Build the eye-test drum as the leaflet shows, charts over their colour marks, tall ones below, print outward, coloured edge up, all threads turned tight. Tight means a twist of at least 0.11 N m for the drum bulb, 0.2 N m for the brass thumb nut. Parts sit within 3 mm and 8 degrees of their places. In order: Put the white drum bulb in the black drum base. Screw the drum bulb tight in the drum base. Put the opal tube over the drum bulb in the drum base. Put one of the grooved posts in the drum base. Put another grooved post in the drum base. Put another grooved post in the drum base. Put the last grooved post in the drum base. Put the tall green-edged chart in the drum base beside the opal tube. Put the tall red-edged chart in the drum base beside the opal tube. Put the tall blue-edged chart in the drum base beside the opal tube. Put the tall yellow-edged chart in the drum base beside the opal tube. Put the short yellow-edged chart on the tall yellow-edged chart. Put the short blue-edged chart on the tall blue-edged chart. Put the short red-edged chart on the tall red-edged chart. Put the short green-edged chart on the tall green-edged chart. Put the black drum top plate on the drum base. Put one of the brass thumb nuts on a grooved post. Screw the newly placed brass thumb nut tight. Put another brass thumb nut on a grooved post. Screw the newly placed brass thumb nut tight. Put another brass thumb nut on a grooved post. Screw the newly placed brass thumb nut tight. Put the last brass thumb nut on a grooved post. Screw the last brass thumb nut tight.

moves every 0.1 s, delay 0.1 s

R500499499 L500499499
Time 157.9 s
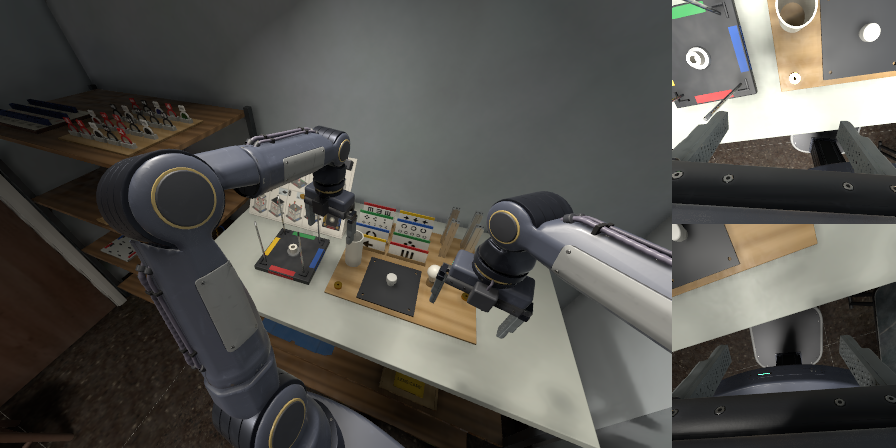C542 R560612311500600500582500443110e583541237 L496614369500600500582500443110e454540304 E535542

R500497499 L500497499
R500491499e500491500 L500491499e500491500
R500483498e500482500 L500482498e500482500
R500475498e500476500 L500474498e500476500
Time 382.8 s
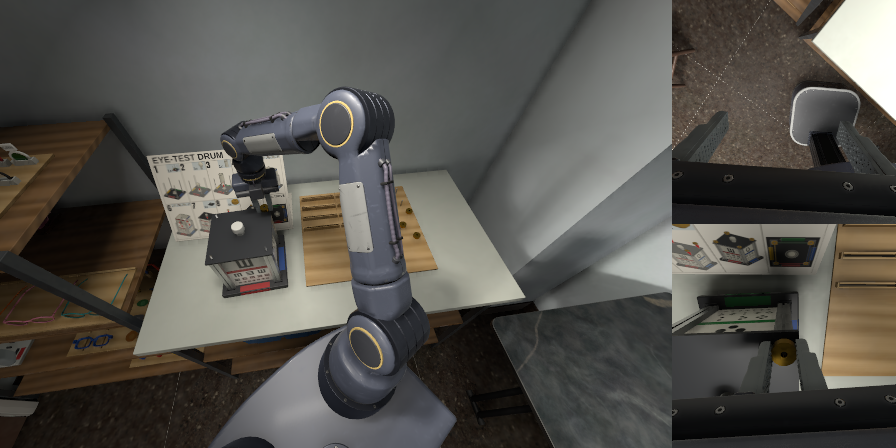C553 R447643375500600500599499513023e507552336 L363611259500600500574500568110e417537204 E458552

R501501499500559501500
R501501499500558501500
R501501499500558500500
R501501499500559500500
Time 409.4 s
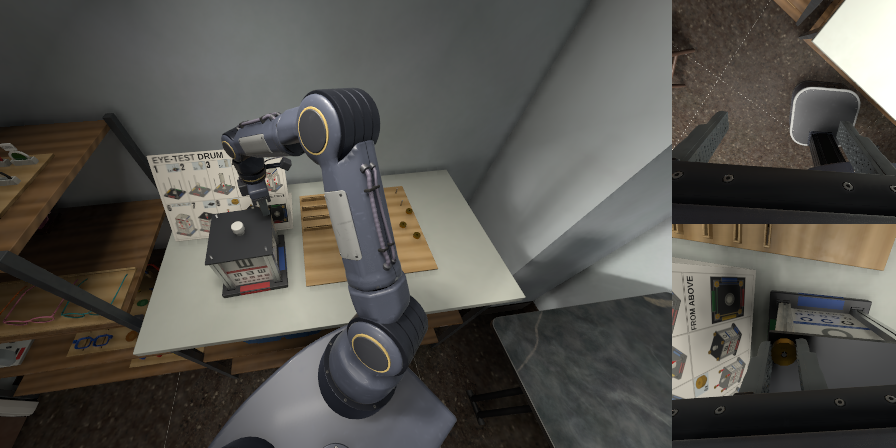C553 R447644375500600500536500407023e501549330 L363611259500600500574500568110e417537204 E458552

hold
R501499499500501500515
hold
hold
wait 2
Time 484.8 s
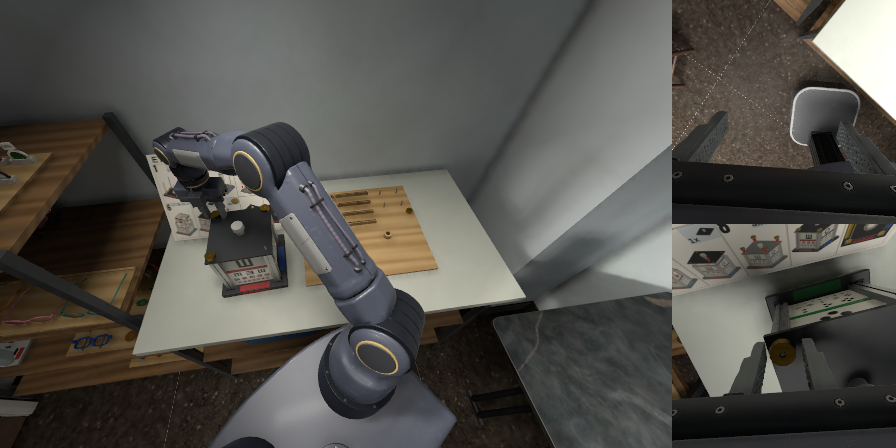C553 R413643368500600500599500513035e476561327 L363610259500600500574500568110e417537204 E458552

R501499499500439500500
R501499499500438500500
R501499499500439500500
R501499500500439500500
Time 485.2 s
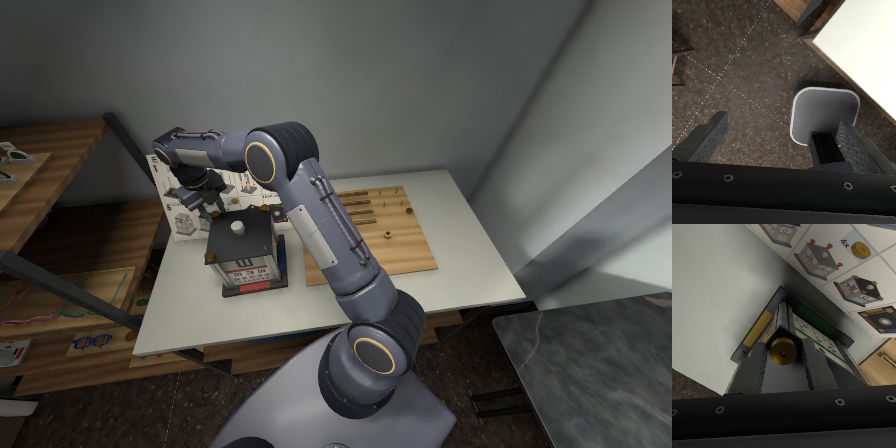C553 R413643368500600500553500585035e479562332 L363610259500600500574500568110e417537204 E458552

R502500500500439500500
R501500500500439500500
R501499499500439500500
R501499500500438500500
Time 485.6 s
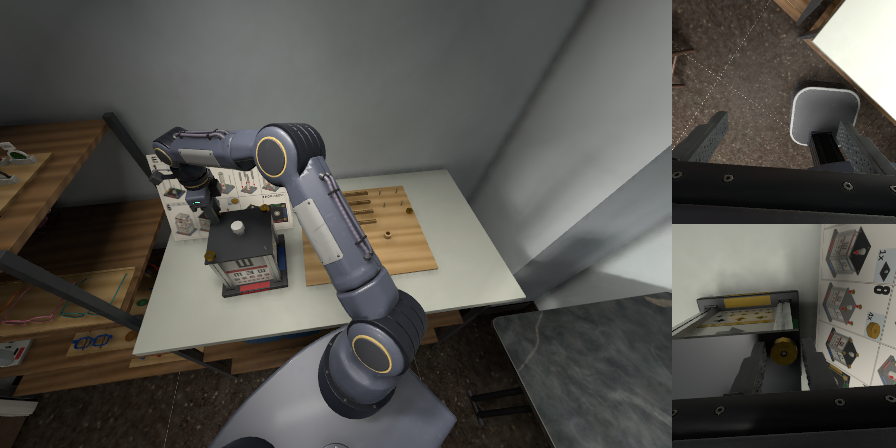C553 R413643368500600500470500595035e482564336 L363610259500600500574500568110e417537204 E458552

R501499499500438500500
R501500500501438500500
R501500499501439500500
R502500500500438500500
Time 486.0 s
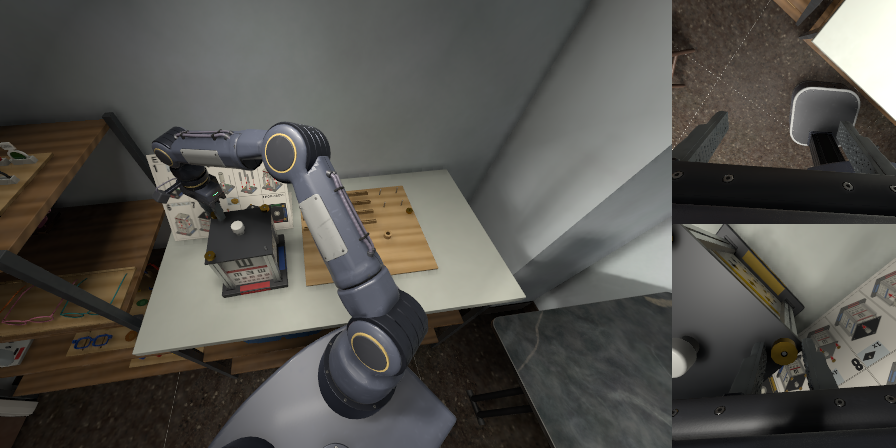C553 R413643368500600501407500537035e484567339 L363610259500600500574500568110e417537204 E458552

R502499499500438500500
R501499500500439500500
R501499499500441500479
R501499500500451500500e504509509
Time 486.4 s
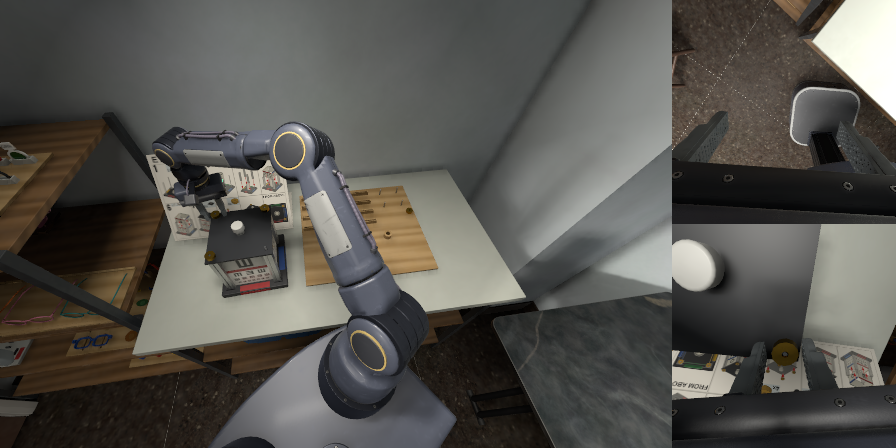C553 R413643368500600500412501453035e486569342 L363610259500600500574500568110e417537204 E458552

R501499499500465500500
R501500499500482500500
R501500499
hold
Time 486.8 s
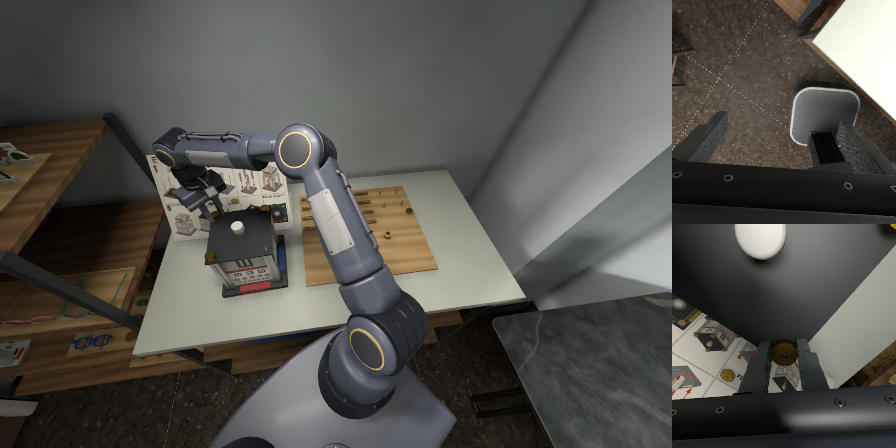C553 R413643368500600500439501420024e487572345 L363610259500600500574500568110e417537204 E458552

hold
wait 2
R502499500500515500500
R502499500500531500500
R502499500500546500500
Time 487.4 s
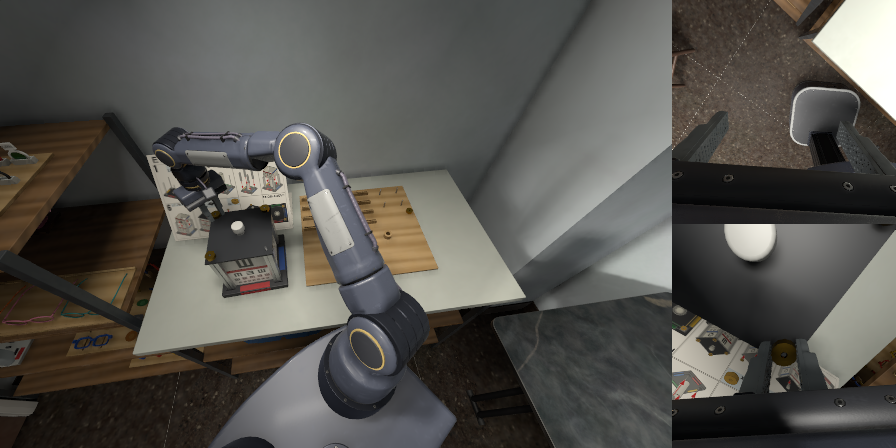C553 R413643368500600500429500430023e487572345 L363611259500600500574500568110e417537204 E458552

R502499500500556501500
R502499500500561501500
R502499500500562500500
R502499500500563500500
